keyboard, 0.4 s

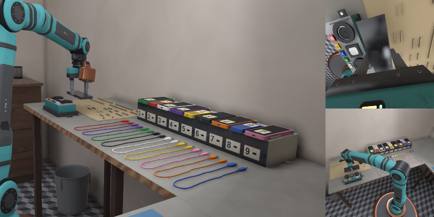R -399 266 1612, 0 100 1, 79 -1 61, 59. Camera 360, 1 20 98, 100 -5 0

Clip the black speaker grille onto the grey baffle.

> a55 r1 s26 k1 x12
